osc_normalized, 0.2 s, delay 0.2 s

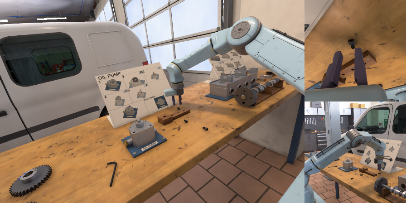R 695 -38 44, 0 0 -100, -49 -87 0, 25. Base. Camera 109 434 351, 83 -43 -35, -50 -85 -16

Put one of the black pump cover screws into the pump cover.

[-0.002, -0.001, -0.001, 0.000, 0.000, 0.000, 0.32, 0.000, 0.000, 0.000]
